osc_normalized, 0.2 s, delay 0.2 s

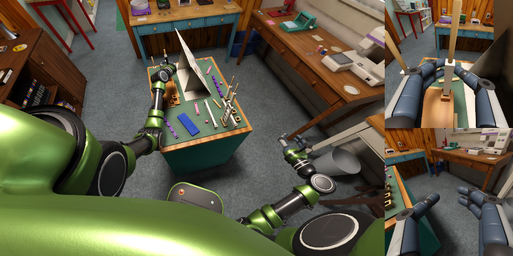R 515 -362 135, 96 -8 -27, -8 -100 2, 34, tips 0 -26 145, 12 25 146, -12 25 146. L 828 427 162, 79 54 -29, 56 -83 -1, 11, tips 0 15 145, 12 -13 147, -12 -13 147. Base. Camera 96 20 735, 47 15 -87, 30 -96 0

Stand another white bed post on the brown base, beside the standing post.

[0.000, 0.000, 0.000, 0.000, 0.000, 0.000, 0.47, 0.000, 0.000, 0.000, 0.000, 0.000, 0.000, 0.000, 0.000, 0.000, 0.000, 0.001, -0.002, 0.000, 0.000, 0.000, 1.00, 0.000, 0.000, 0.000, 0.000, 0.000, 0.000, 0.000, 0.000, 0.000, 0.000, 0.000, 0.000]
